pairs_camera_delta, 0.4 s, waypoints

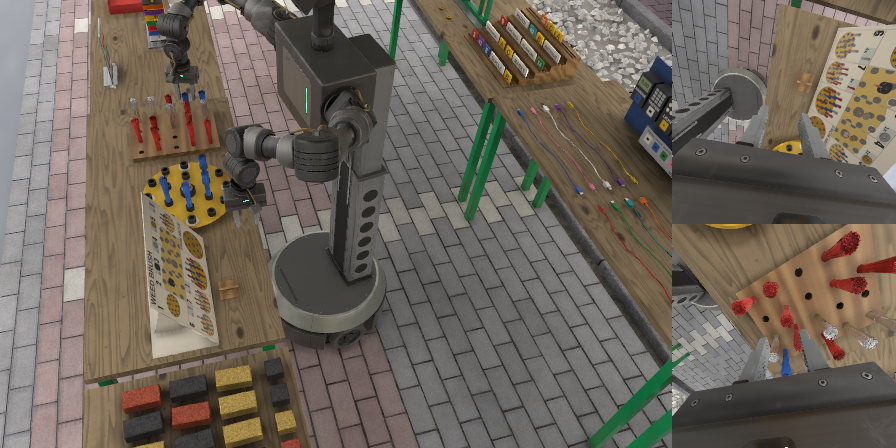R -560 -478 2152, -4 66 75, -100 -2 -4, 42. L -248 -9 1610, -4 65 75, -97 16 -19, 42. Base. Camera 2343, 4 -65 -75

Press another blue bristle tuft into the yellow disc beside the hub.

R: position x=-38 y=-66 z=+90 rotation rx=+0.3 ry=-0.1 rz=+0.2 | L: position x=+0 y=+0 z=+0 rotation rx=-0.1 ry=+0.0 rz=+0.0
